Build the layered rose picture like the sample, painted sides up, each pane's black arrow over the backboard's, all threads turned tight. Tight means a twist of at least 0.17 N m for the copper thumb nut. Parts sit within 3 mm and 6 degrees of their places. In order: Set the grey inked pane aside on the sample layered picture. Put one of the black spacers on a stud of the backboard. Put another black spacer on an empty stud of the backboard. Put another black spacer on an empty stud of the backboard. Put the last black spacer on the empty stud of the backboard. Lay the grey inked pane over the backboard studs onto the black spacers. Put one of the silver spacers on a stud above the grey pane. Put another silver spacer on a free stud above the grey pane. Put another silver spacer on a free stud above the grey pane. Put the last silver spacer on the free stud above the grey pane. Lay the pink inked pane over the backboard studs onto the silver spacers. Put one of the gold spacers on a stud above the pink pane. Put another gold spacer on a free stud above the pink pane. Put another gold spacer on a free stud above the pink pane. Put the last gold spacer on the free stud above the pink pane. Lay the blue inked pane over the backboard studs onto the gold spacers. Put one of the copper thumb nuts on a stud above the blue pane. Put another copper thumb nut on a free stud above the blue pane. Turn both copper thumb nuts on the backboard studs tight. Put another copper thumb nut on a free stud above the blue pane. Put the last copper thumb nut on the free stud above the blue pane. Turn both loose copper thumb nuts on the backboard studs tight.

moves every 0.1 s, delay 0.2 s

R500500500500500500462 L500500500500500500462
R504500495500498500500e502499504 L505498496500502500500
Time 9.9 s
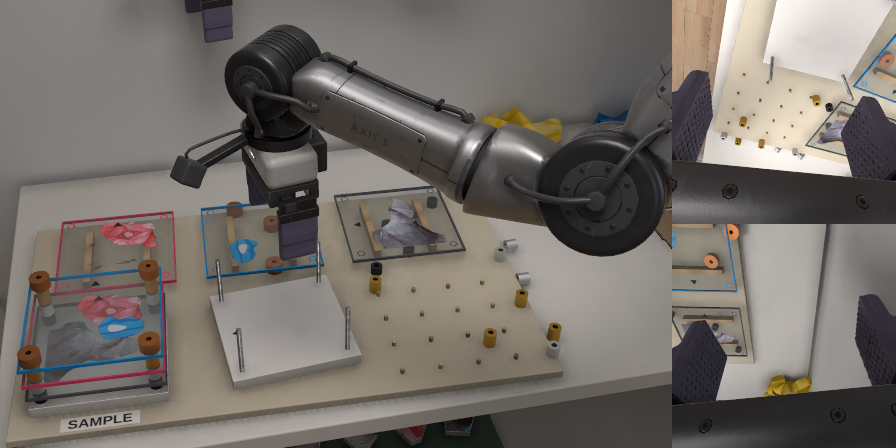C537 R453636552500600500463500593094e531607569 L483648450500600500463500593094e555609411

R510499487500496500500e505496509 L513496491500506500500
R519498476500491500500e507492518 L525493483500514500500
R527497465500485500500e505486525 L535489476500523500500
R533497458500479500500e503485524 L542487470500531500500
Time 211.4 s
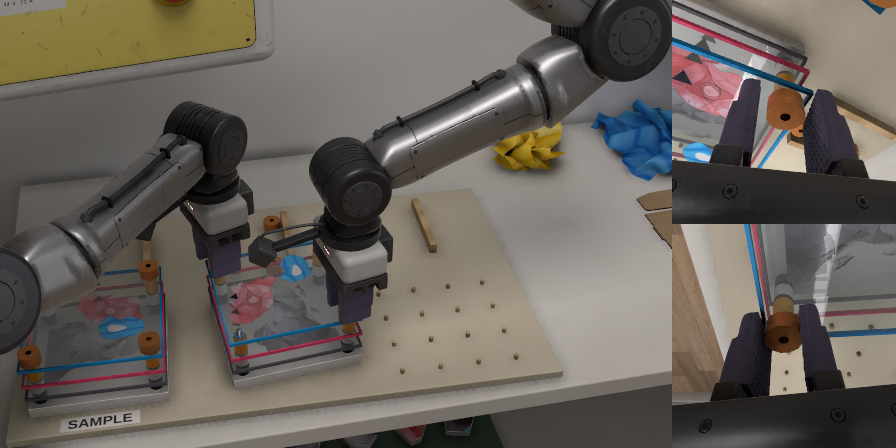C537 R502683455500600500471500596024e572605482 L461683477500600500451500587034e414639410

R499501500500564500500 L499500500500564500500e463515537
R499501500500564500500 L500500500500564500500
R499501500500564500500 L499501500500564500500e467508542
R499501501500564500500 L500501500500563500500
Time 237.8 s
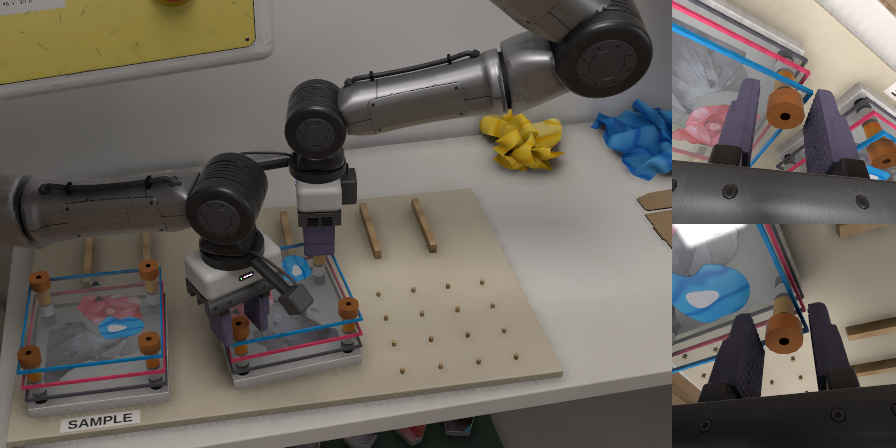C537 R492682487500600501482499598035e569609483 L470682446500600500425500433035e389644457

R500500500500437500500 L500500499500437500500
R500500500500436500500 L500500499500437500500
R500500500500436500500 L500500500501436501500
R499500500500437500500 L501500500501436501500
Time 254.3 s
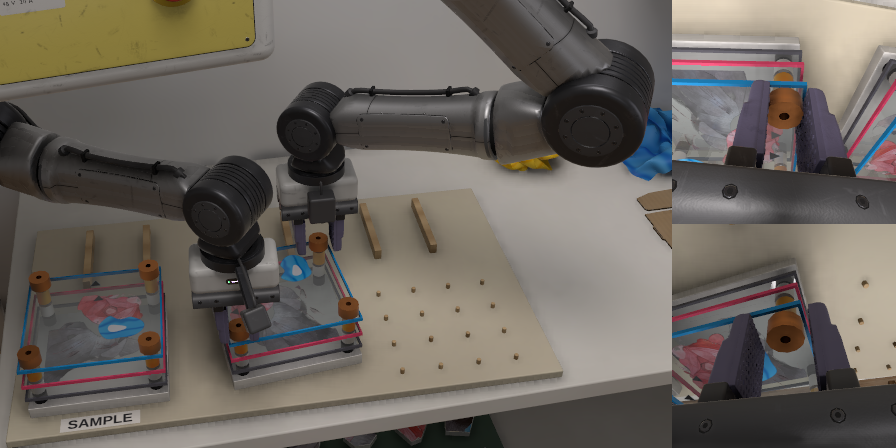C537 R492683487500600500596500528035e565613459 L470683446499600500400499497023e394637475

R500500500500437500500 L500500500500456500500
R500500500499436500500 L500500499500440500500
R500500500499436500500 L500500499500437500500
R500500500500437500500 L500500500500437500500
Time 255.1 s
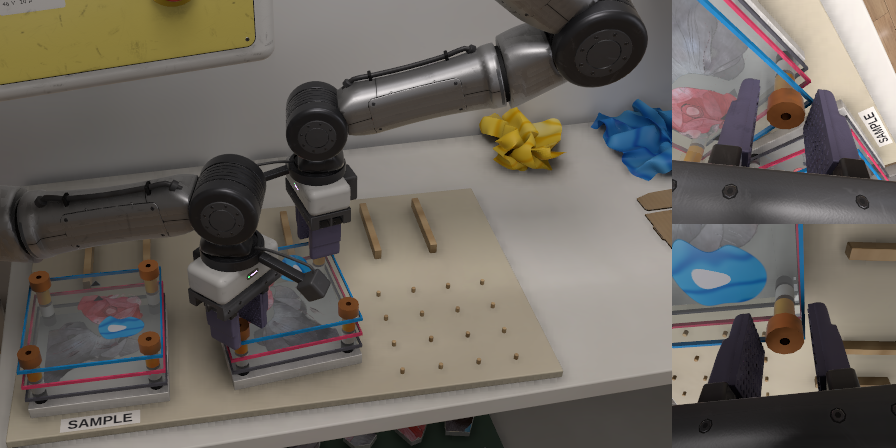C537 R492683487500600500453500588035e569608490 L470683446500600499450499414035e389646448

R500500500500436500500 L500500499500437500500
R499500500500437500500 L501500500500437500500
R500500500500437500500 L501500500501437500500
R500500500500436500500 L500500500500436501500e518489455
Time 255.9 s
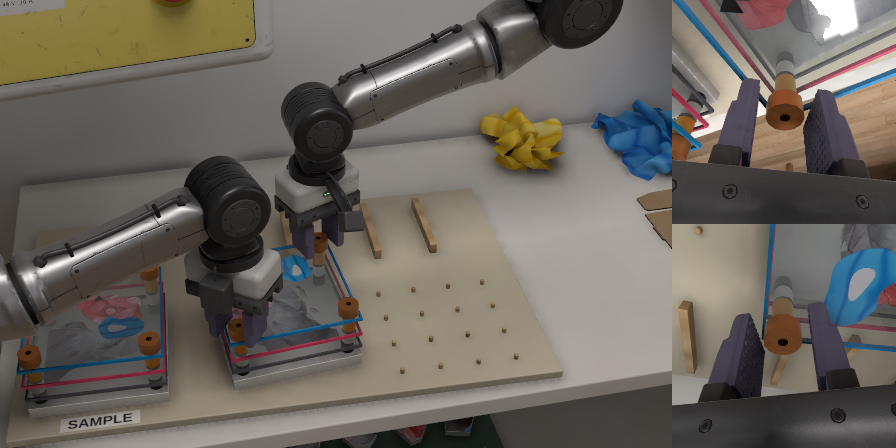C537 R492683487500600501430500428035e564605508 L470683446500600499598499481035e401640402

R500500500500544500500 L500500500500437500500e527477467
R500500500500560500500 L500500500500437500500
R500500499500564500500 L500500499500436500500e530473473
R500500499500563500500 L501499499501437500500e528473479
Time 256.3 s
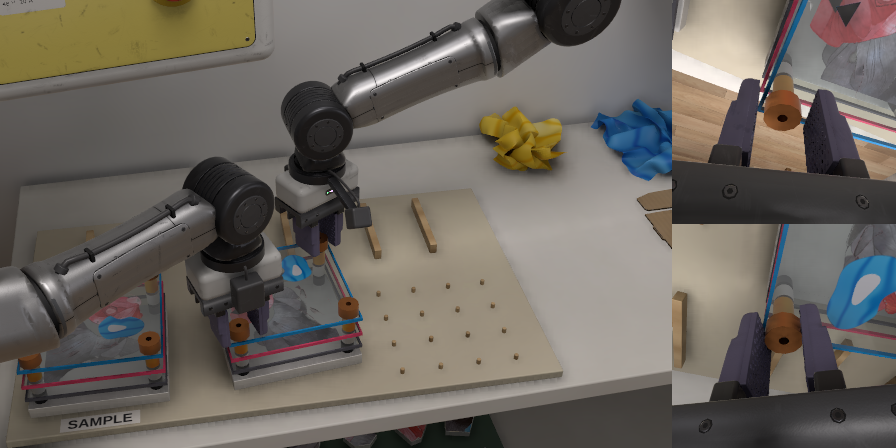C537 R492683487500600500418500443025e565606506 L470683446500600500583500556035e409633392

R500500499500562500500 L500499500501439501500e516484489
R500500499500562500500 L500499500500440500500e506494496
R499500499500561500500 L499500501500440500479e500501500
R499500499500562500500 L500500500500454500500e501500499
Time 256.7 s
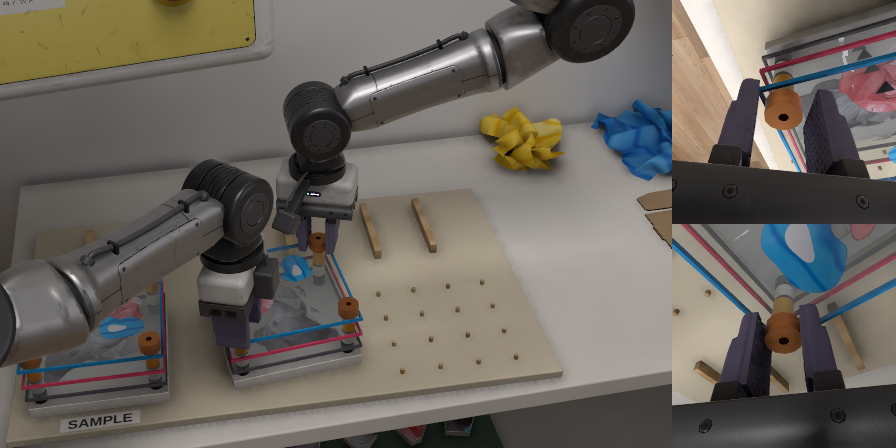C537 R492683487500600500404500527024e567607498 L470683446500600500509500600035e419623383

R499500499500563501500 L500500499500477500500
R499500499500563501500 L500500499500509500500
R499500499500563500500 L500500500500539500500e479519515
R499500499500564500500 L500500501500558500500
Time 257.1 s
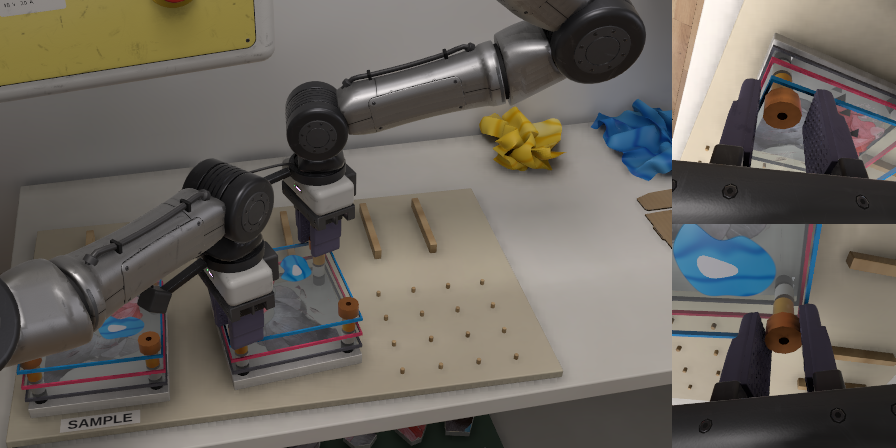C537 R492683487500600500459500591024e569609489 L470683446500600500450500586029e420623383

R499500500500564500500 L500500501500564500500e468528529
R499500500500564501500 L500500501501565500500
R499500500500564501500 L500500501501565500500e470525535
R499500500500564500500 L500500501500565500500
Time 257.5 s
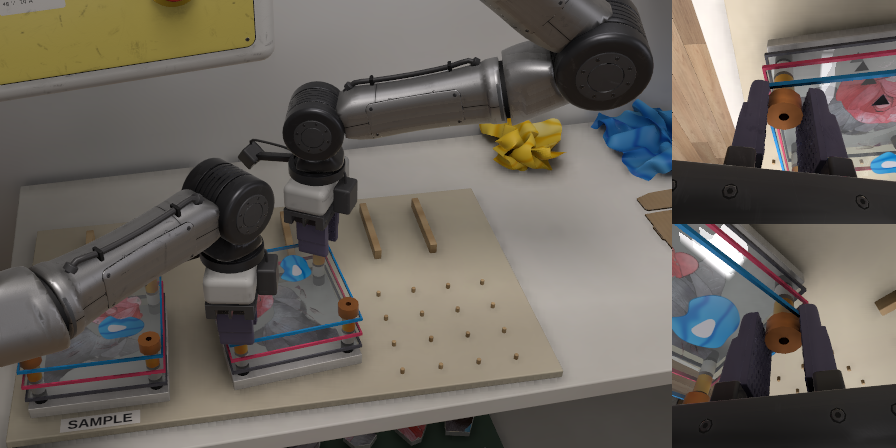C537 R492683487500600500545500589024e569611477 L470683446500600500514500599023e410632390

R499500500500564500500 L500500501500565500500e474521541
R500500500500564500500 L500500501500564500500
R500500500500564500500 L500500501500564499500e478515546
R500500500500564500500 L500500501500564500500
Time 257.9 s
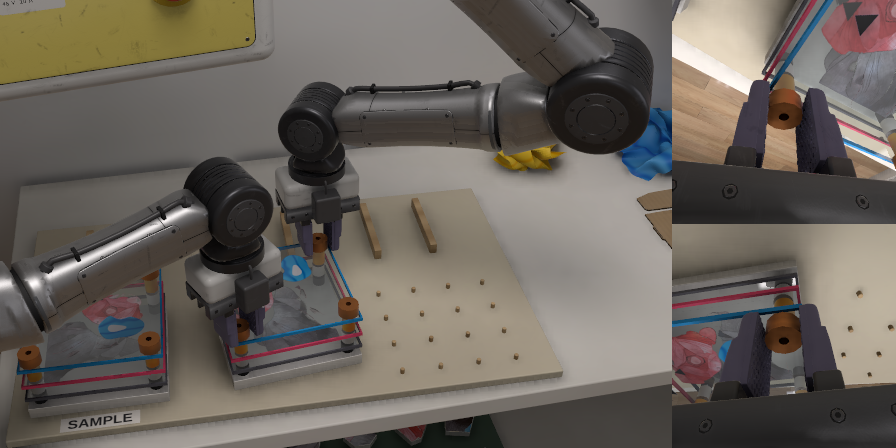C537 R492683487500600500598500520024e565614458 L470683446500600500587500550023e399641405

R500500500500564500500 L500500501500565500500
R500500500500563500500 L500500501500565500500e486507552
R500500500500564500500 L500500501500565500500
R500500500500549500500 L500500501500564500500
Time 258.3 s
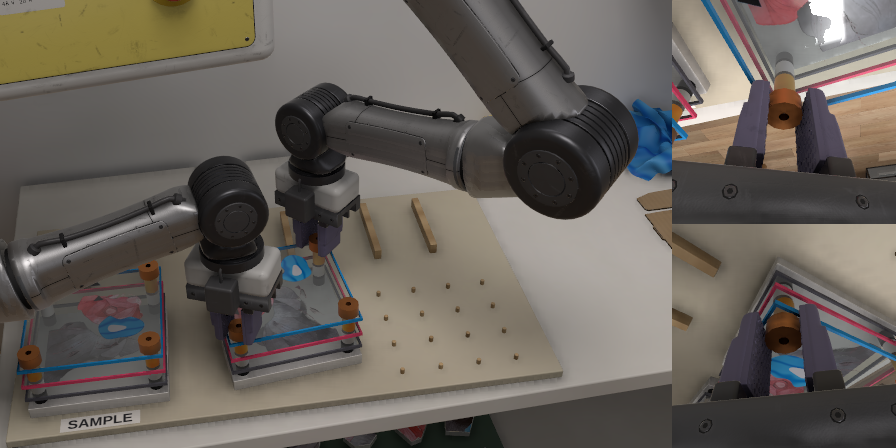C537 R492683487500600500577500436024e551617434 L470683446500600500593500464023e392646423

R499500499500524499500 L500500501500564500500e496496554
R500500500500506499500 L501500501500565500500
L501500501500565500500
L501500501500564500500
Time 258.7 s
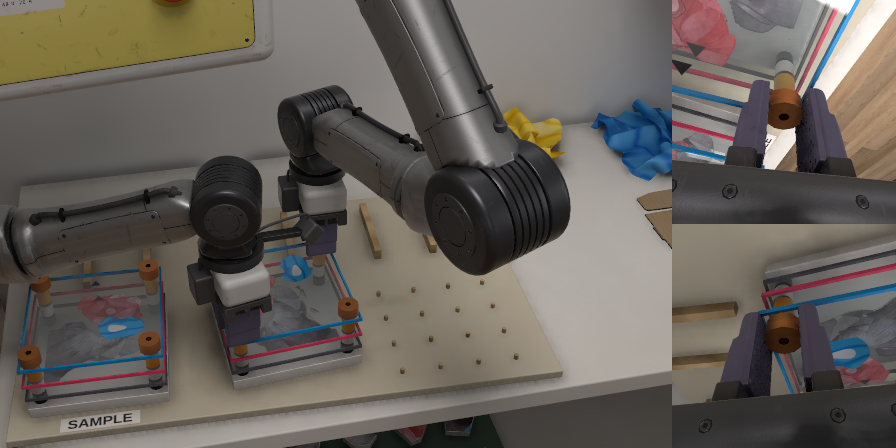C537 R492683487500600500522500402023e533619418 L470683446500600500530500405023e389646444

L501500501500564500500
L501500501500564500500e512480552
L500500501500563500500e511483541
L500500501500563500500e507489523
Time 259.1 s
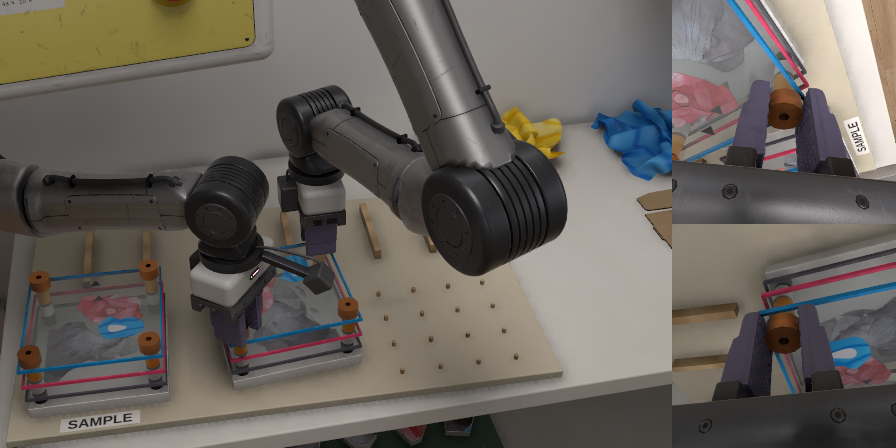C537 R492683487500600500522500402023e533619418 L470683446500600500445500417023e390642464

L501500500500563500500e503496508
L501500500500552500500e501499502
L501500500500529500500
hold
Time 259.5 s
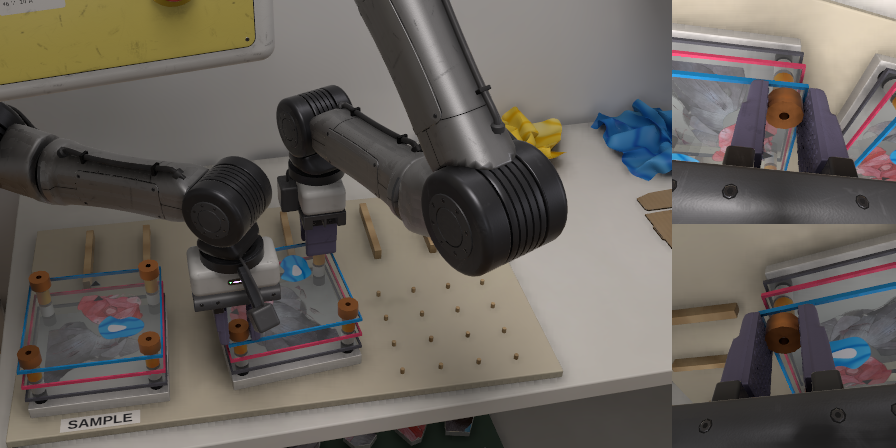C537 R492683487500600500521500402023e533619418 L470683446500600500401500489023e394637475

hold
R500500500500522500500 L500500500500522500500e499501498
R500500500500540500500 L500500500500539500500e499500499
R499500500500534500500 L500500499500533500500
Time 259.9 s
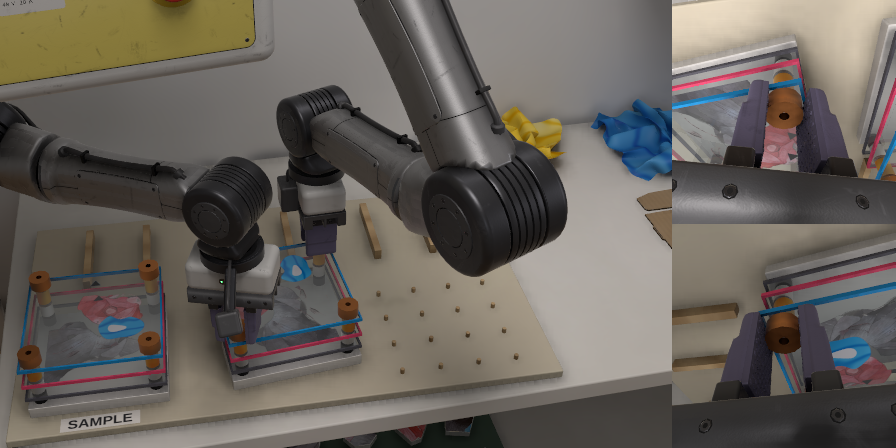C537 R492683487500600500521500402023e533619418 L470683446500600500401499513024e394637475

R500500500 L500500500500514500500
hold
R501500500500501500500
R501500500500501500514 L501500501500500500515
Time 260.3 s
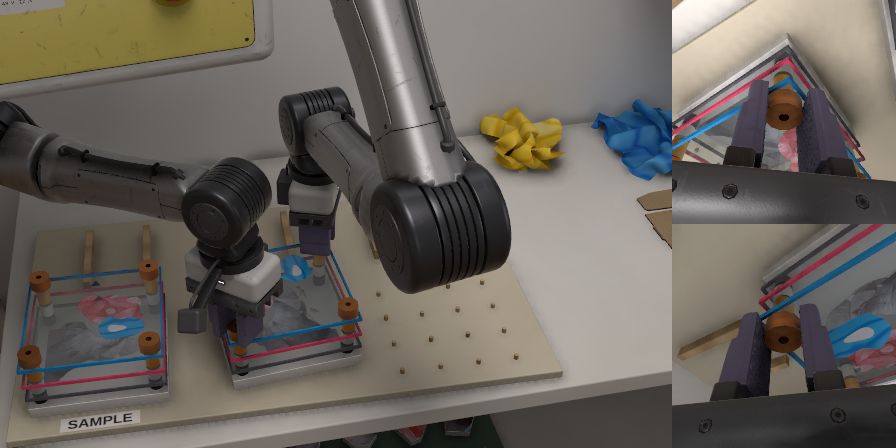C537 R492683487500600500484500401024e520620412 L470683446500600500413500550024e394637476

R501499500 L501499501
hold
hold
L500499500
hold
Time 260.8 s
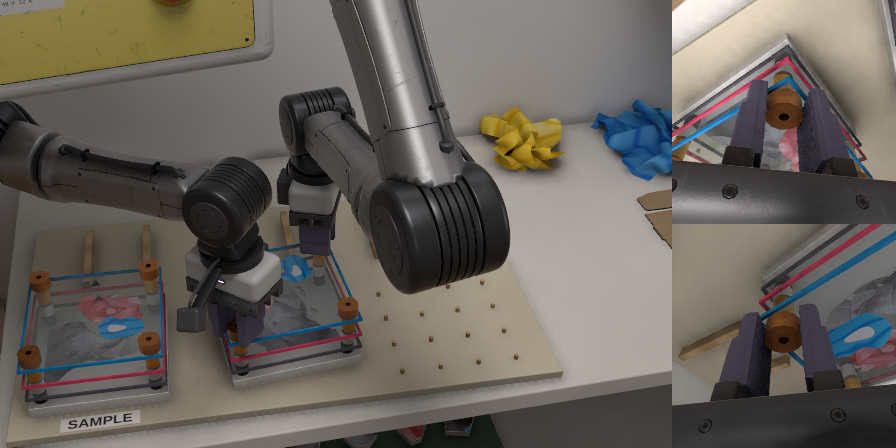C537 R492683487500600500483500401024e520620412 L470683446500600500413500550029e394636476

hold
hold
hold
R501491500 L499491500
R504481499500500500522 L496481501500500500522
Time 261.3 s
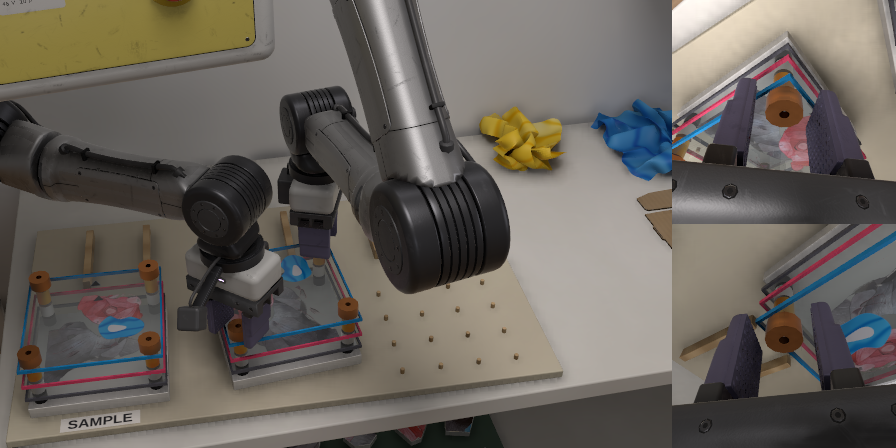C537 R492683487500600500483500401038e520620412 L470683446500600500413500550039e394636476

R517475497 L486473503
R531476494e526480491 L472471506e476497509
R543479492e534472490 L461472508
R548483492e535468490 L455475509
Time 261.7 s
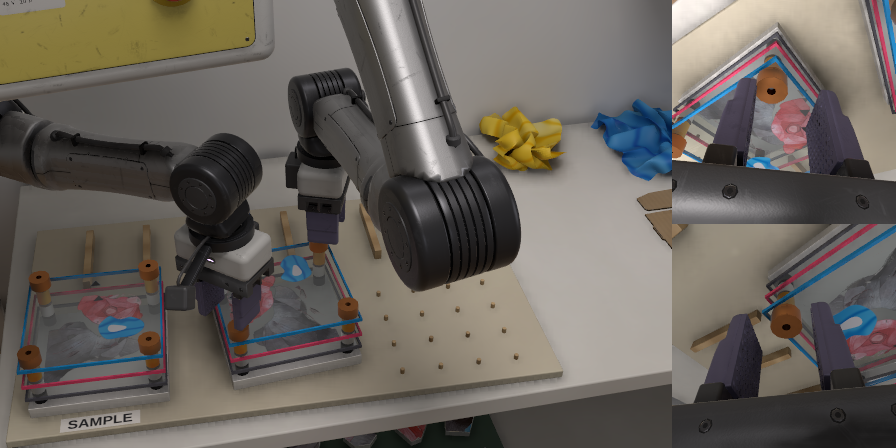C537 R497676486500600500483500401042e522618410 L466675447500600500413500550039e392636478

R547486492e531467491 L455478509
R542488493e527469492 L459481509
R532492494 L469486507
R522495496e505487494 L478491504
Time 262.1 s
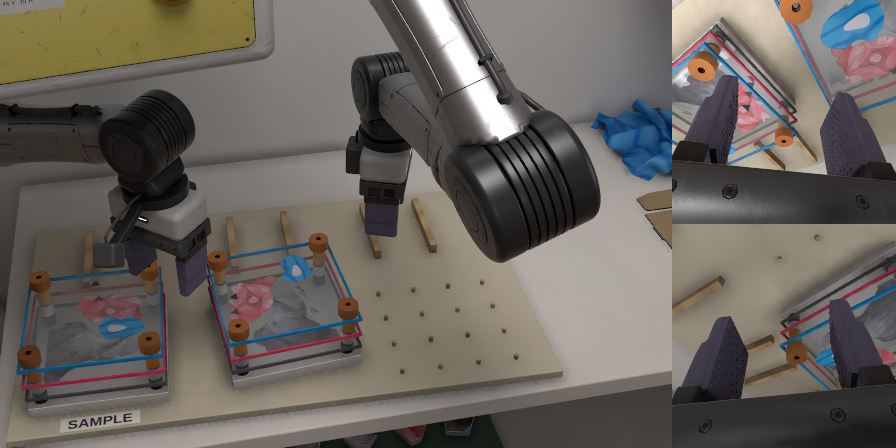C537 R515669482500600500483500401060e535605406 L449665450500600500413500550061e377633483

R512498498e497496495 L488496502
hold
R501500500
hold
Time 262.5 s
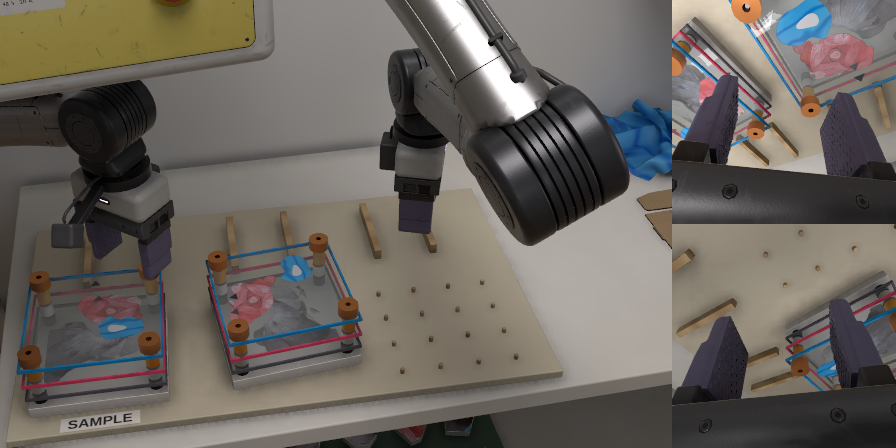C537 R523667481500600500483500401060e539599404 L441661452500600500413500550061e368630485

hold
hold
hold
hold
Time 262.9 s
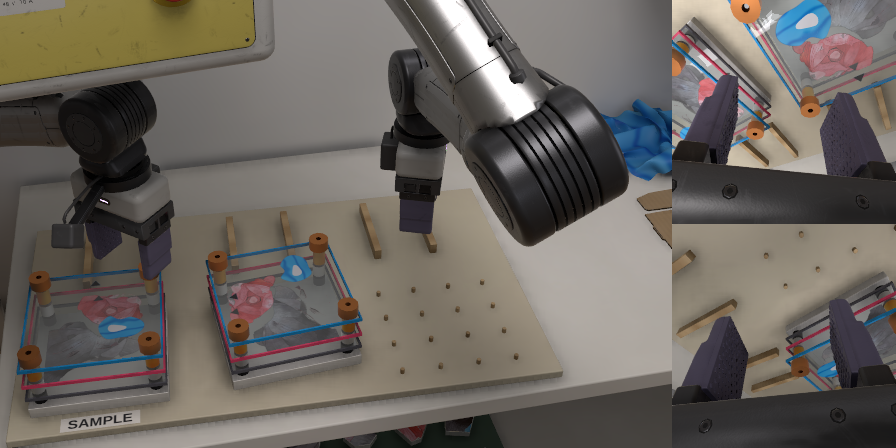C537 R523667481500600500483500401060e539599404 L441661452500600500413500550061e368630485

hold
hold
hold
hold
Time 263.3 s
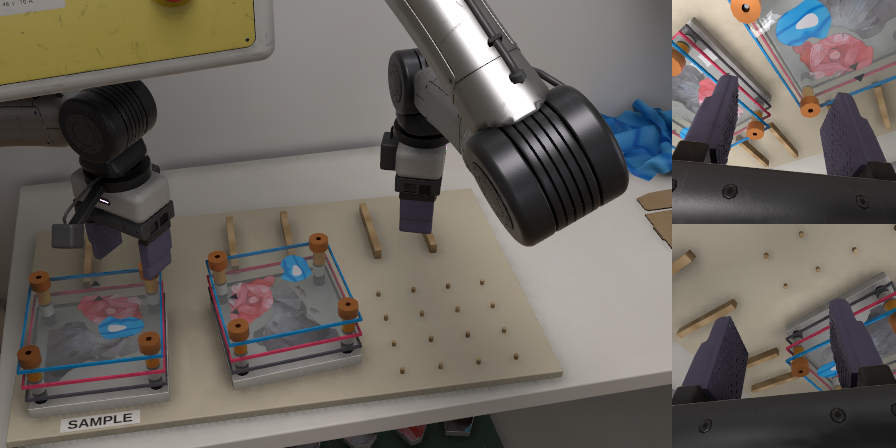C537 R523667481500600500483500401060e539599404 L441662452500600500413500550061e368630485

done
